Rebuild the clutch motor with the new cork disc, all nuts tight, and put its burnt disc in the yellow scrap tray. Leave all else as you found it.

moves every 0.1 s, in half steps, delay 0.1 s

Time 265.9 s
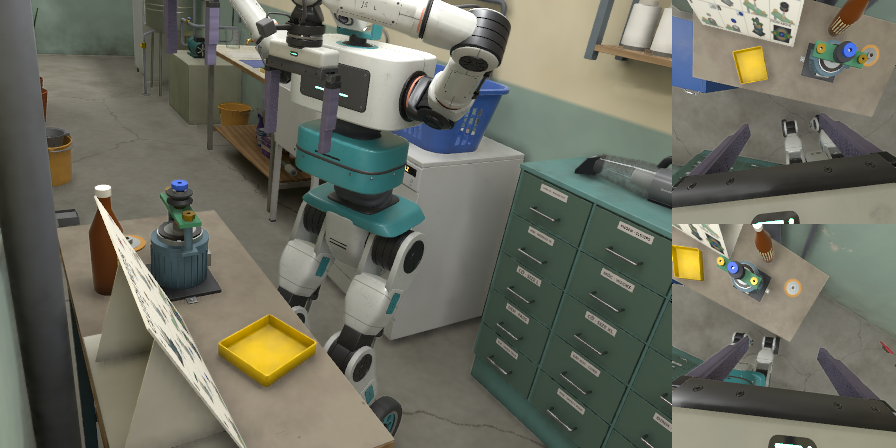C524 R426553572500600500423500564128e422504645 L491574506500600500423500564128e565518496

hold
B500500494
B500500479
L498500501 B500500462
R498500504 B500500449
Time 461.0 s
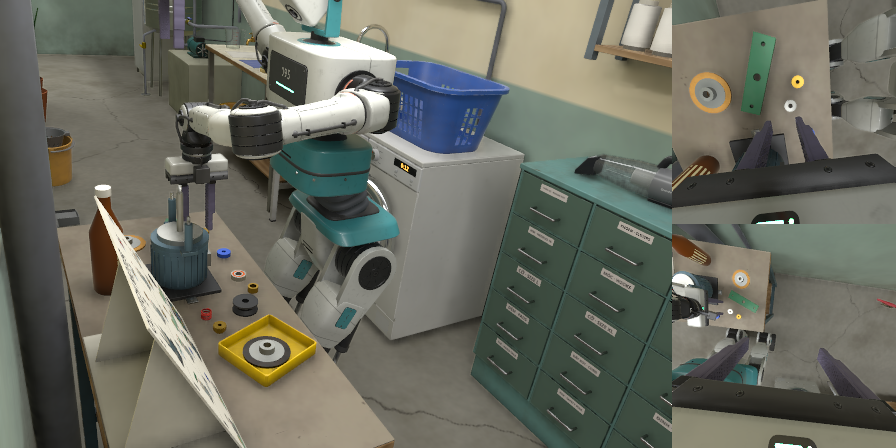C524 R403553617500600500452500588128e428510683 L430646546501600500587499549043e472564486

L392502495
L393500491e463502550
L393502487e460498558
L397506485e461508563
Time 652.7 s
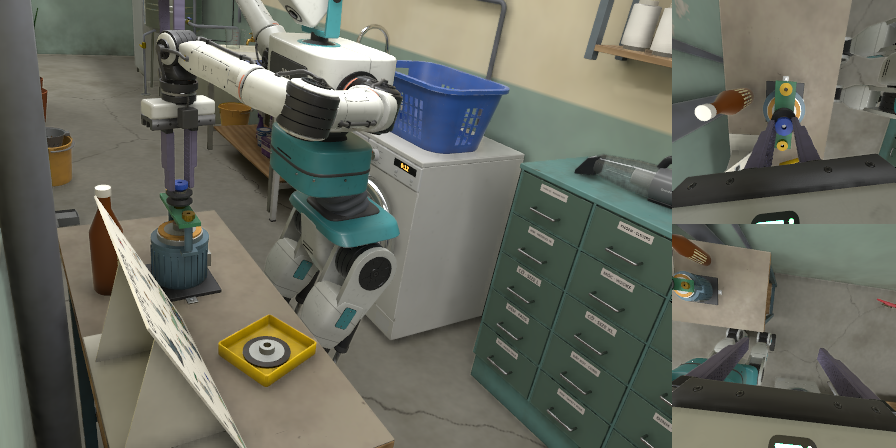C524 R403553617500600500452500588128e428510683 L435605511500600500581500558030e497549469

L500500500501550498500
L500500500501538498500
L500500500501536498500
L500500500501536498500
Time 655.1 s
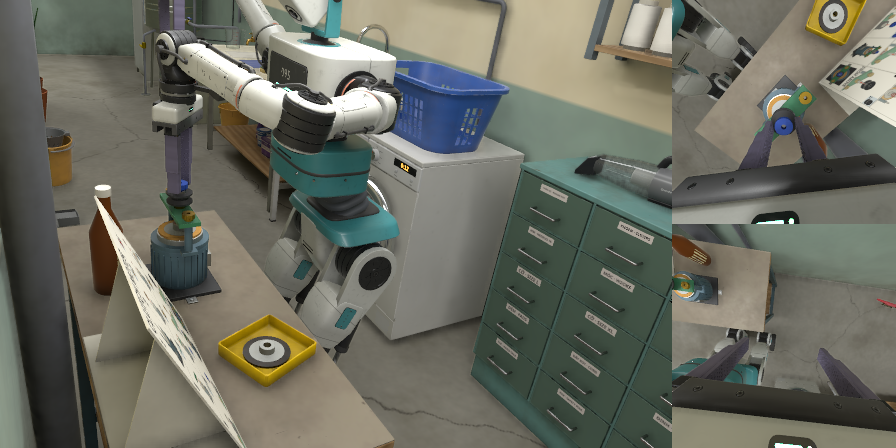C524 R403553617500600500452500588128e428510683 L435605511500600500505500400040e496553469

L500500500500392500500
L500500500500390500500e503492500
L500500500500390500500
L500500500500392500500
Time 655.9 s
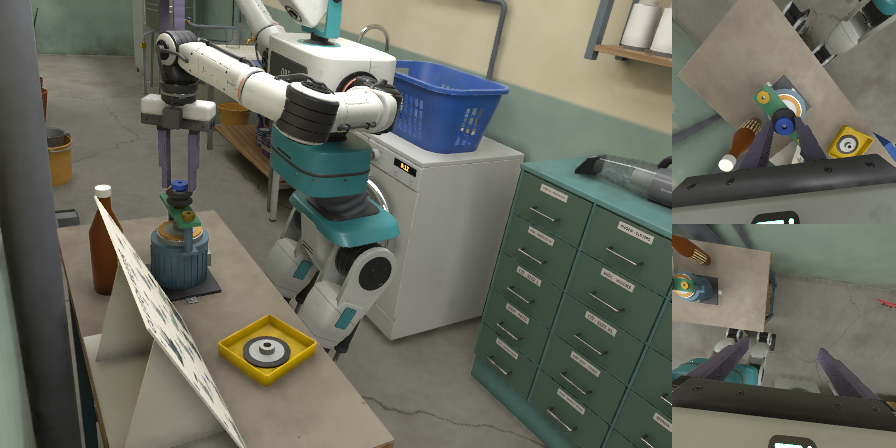C524 R403553617500600500452500588128e428510683 L435605511500600500600500503040e497550469

L500500500500390500500e502488501
L500500500500392500500
L500500500500392500500
L502500501501390498500e502490501
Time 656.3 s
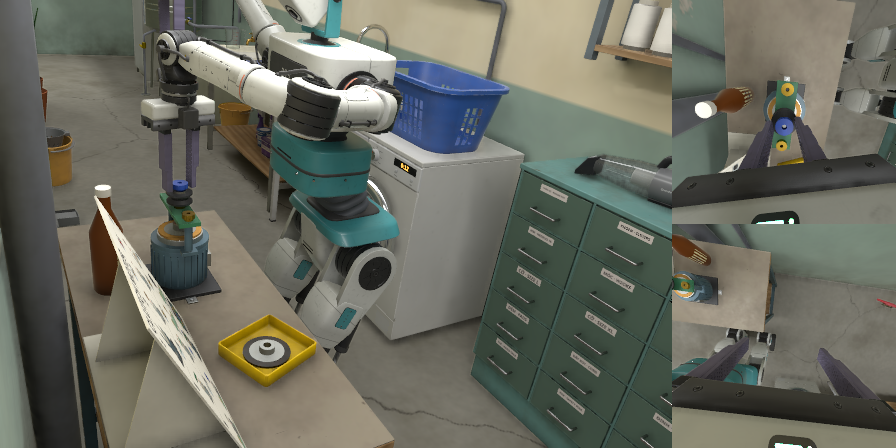C524 R403553617500600500452500588128e428510683 L435606511499600500565501576040e497548469

L500500500501390498500
L500500500500390500500
L500500500500396500460e504486501
L500500500500426500500
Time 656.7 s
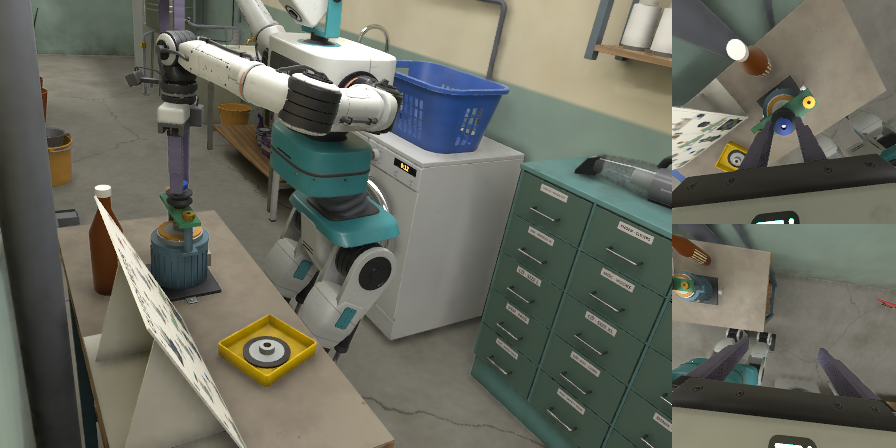C524 R403553617500600500452500588128e428510683 L435606511500600500478500598040e497545469

L500500500500458500500
L500500500500482500500
hold
hold
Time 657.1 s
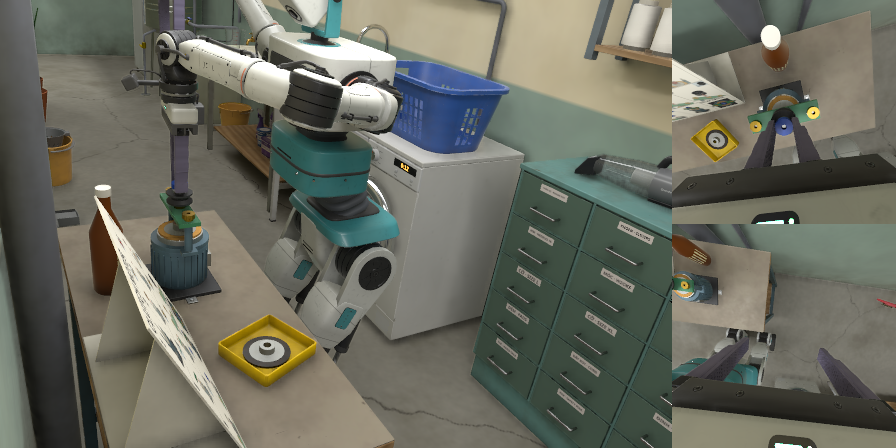C524 R403553617500600500452500588128e428510683 L435605511500600500460500591030e498545469

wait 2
L500500500500528500500
L500500500500556500500
L500500500500580500500
L500500500500596500500e497506500
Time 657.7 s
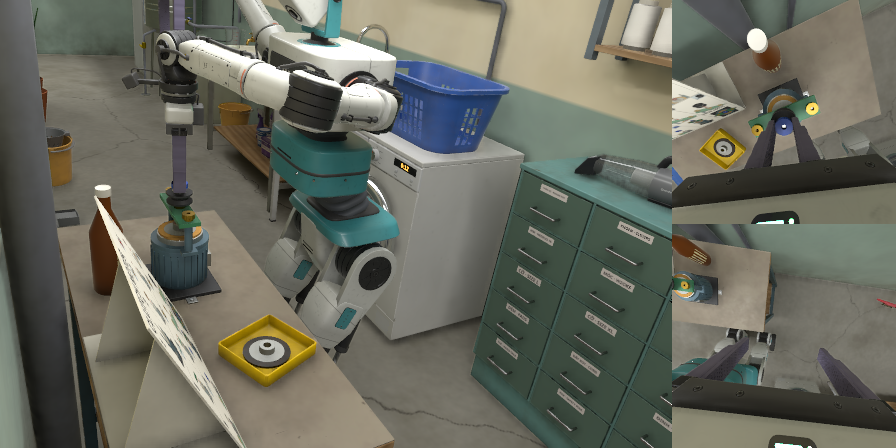C524 R403553617500600500452500588128e428510683 L435605511500600500487500599030e497546469

L500500500500602500500
L500500500500604500500
L500500500500604500500
L500500500500604500500e497504500
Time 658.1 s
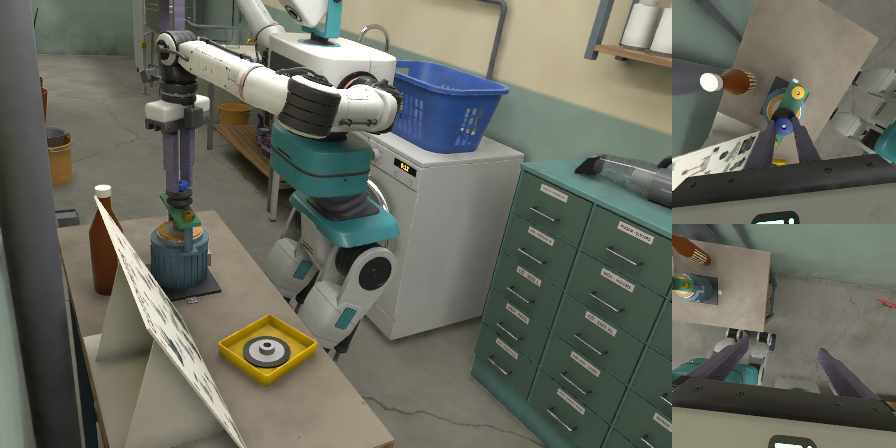C524 R403553617500600500452500588128e428510683 L435606511500600500553500585030e497548469

L500500500500604500500
L500500500500604500500
L500500500500604500500
L500500500500604500500e496504502
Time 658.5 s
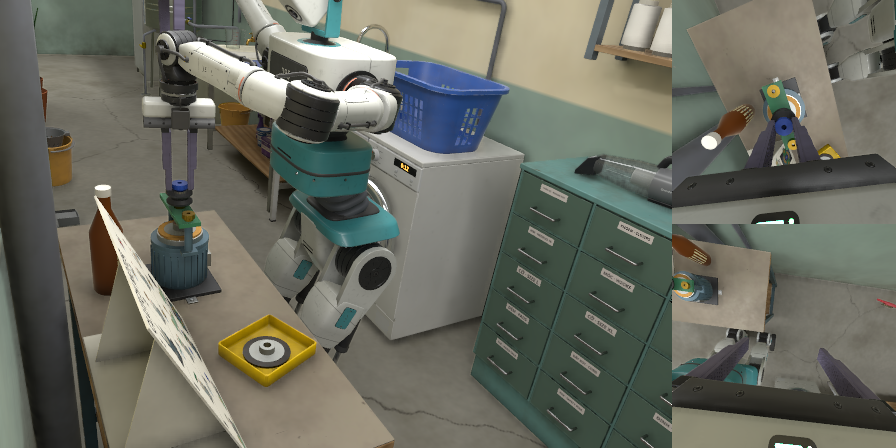C524 R403553617500600500452500588128e428510683 L435606511500600500599500515031e496550469

L500500500500592500500
L500500500500570500500
L500500500500552500500
L499500502500546500500
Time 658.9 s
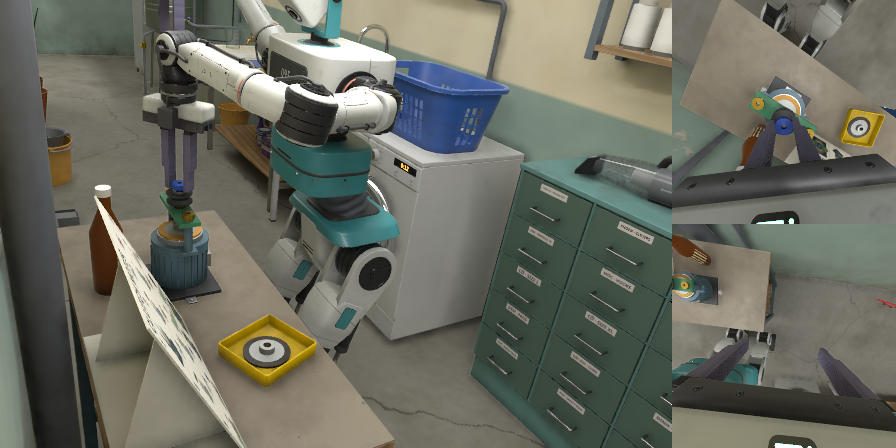C524 R403553617500600500452500588128e428510683 L435606511500600500593500463031e496551469

L500500503500530500500
hold
hold
L500500500500548500500
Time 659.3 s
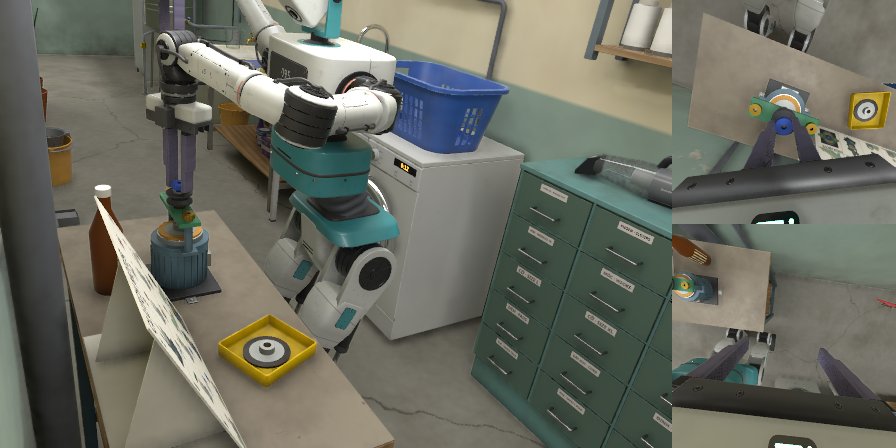C524 R403553617500600500452500588128e428510683 L435606511500600500584500446031e496552469

L500500500500588500500e500502500
L500500500500606500500
L500500500500604500500
L500500500500570500500
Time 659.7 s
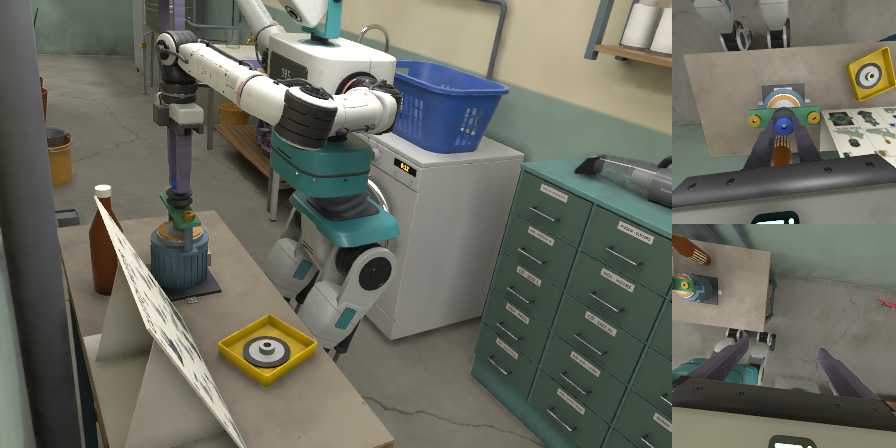C524 R403553617500600500452500588128e428510683 L435606511500600500539500408032e496553469

hold
L500500500500508500500
hold
L500500500500506500517
hold
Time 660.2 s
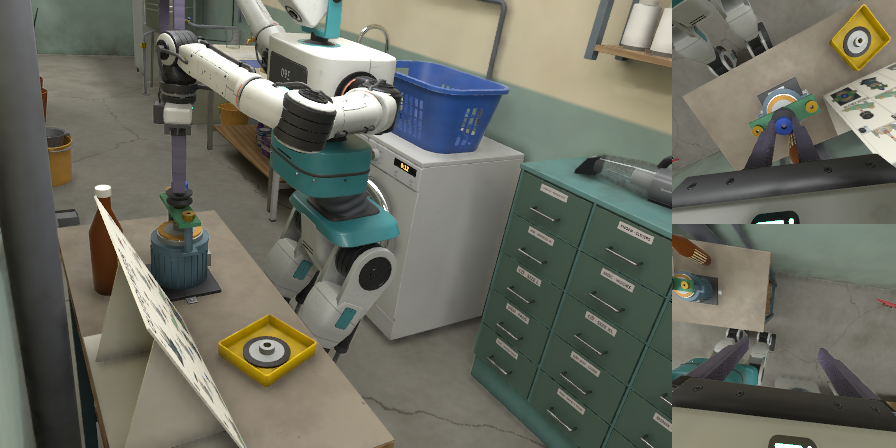C524 R403553617500600500452500588128e428510683 L435606511500600500521500402030e496553469

hold
hold
hold
hold
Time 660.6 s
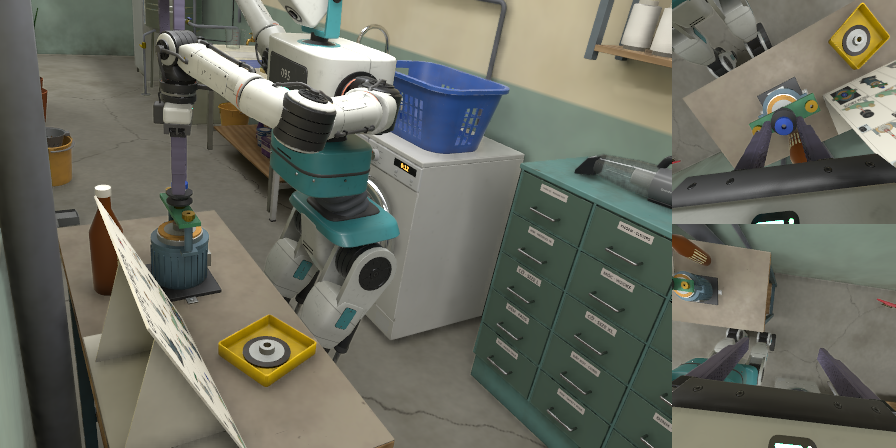C524 R403553617500600500452500588128e428510683 L435606511500600500519500402047e496553469

L500472500
L502440501e498462506
L512416504e509432509
L527412507e524420508
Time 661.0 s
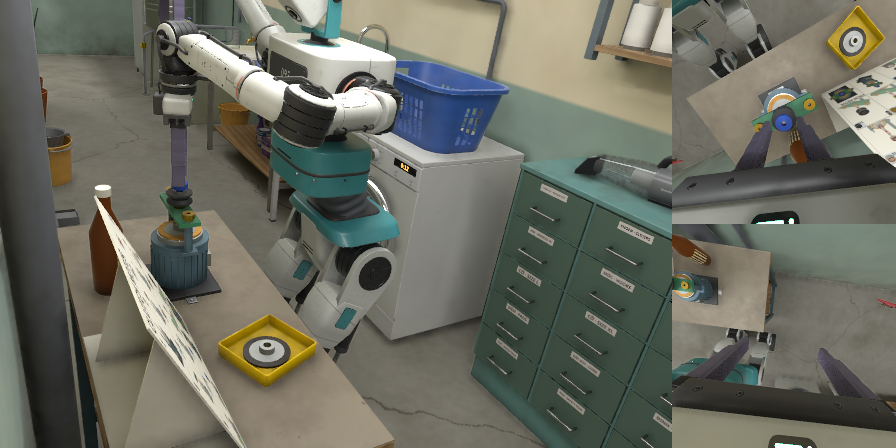C524 R403553616500600500452500588128e428510683 L436597511500600500519500402047e496545470

L560436516e541444498
L586468525e552476486
L587488524e549492484
L570492519
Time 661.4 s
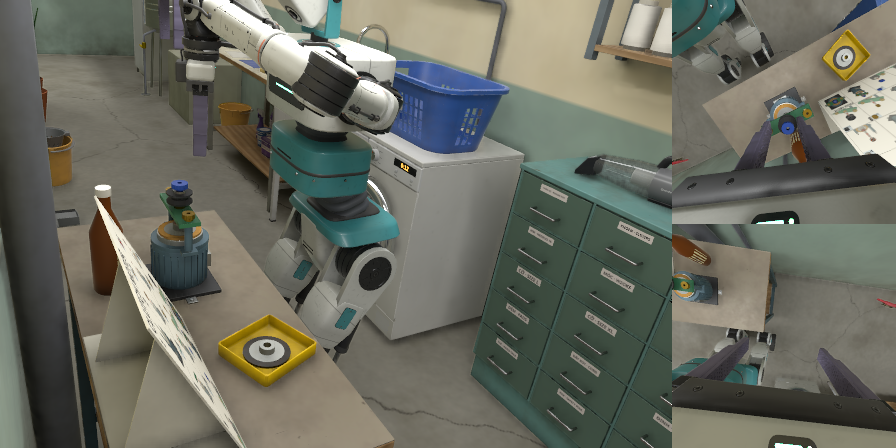C524 R403553617500600500452500588128e428510683 L450585515499600500519500402047e507537468

L539498511
L512500504
hold
hold
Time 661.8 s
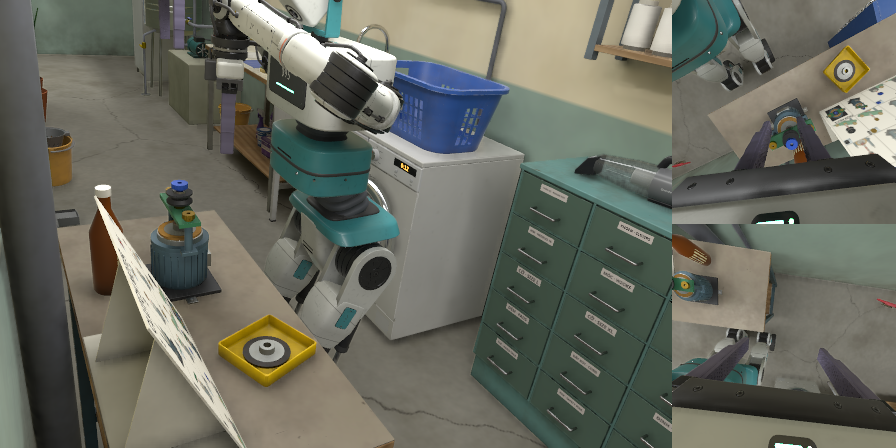C524 R403553617500600500452500588128e428510683 L457584517499600500519500402047e509537467

hold
hold
hold
hold
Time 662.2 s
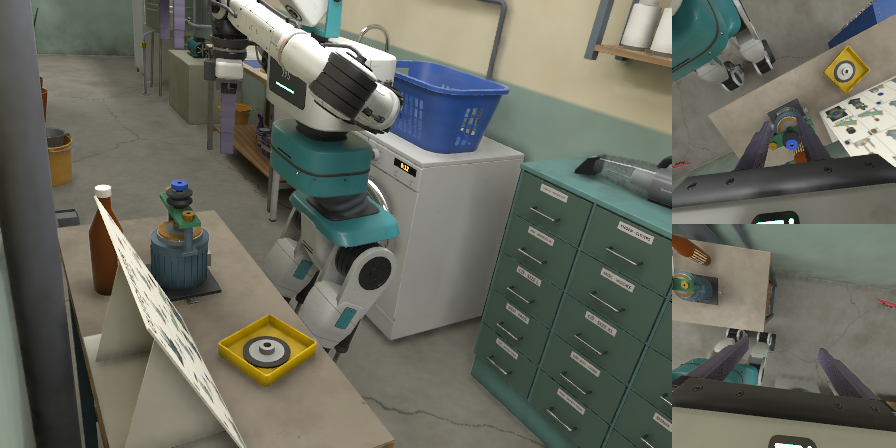C524 R403553617500600500452500588128e428510683 L457584517500600500519500402047e509537467

hold
hold
hold
hold
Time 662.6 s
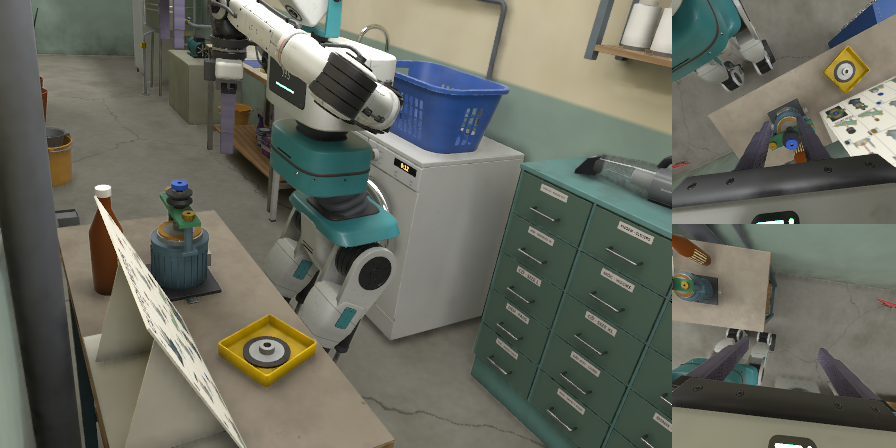C524 R403553617500600500452500588128e428510683 L457584517500600500519500402047e509537467

done
